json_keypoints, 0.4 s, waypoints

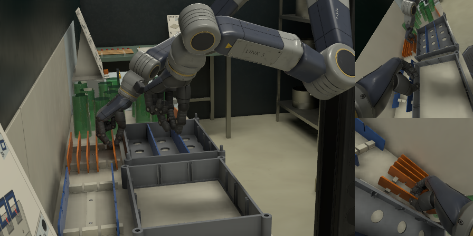R 587 -24 46, -5 0 -100, 100 0 -5, 0, tips 15 40 123, 24 54 124, 6 55 124, -10 40 61, -21 40 55. L 467 335 192, 0 0 -100, -42 91 0, 15, tips 15 -32 124, 24 -62 125, 6 -61 125, -10 -40 66, -22 -39 60. Base. Camera 609 1262 475, -15 -95 -27, -99 17 -3
{"right": {"points": [593.4, -24.8, 165.7, 577.1, -24.4, 46.4, 597.1, -24.4, 45.4], "thumb": [15.3, 39.9, 123.1], "index": [23.5, 54.4, 124.5], "middle": [6.0, 54.6, 123.9], "ring": [-9.6, 39.9, 60.5], "little": [-20.6, 39.5, 54.9]}, "left": {"points": [466.8, 334.9, 311.6, 459.2, 350.8, 191.6, 473.9, 319.1, 191.6], "thumb": [14.9, -31.7, 124.2], "index": [23.6, -61.8, 125.3], "middle": [6.4, -61.5, 124.8], "ring": [-10.0, -40.2, 65.7], "little": [-21.5, -38.8, 59.6]}, "base": [0.0, 0.0, 0.000]}

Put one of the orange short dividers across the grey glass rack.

{"right": {"points": [590.2, -24.6, 165.4, 573.8, -24.2, 46.1, 593.8, -24.3, 45.0], "thumb": [16.3, 46.8, 121.3], "index": [22.4, 52.0, 123.6], "middle": [6.1, 52.1, 123.0], "ring": [-9.6, 40.8, 57.2], "little": [-21.0, 40.6, 51.8]}, "left": {"points": [466.6, 334.9, 311.7, 459.0, 350.7, 191.7, 473.7, 319.1, 191.7], "thumb": [14.7, -32.3, 124.4], "middle": [6.3, -61.5, 124.8], "ring": [-10.0, -40.2, 65.3], "little": [-20.9, -38.9, 59.0]}, "base": [0.0, -0.1, 0.000]}
